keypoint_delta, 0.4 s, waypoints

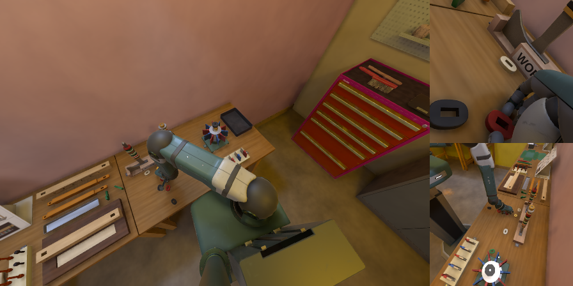R -346 982 338, -4 100 -6, -82 0 57, 13, tips 17 26 106, 17 65 107, 7 43 68. Base. Camera 978, 0 84 54, 100 0 0

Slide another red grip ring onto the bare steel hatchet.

R534511516415480458439480469t500501499i500497499m500500500 B500500500
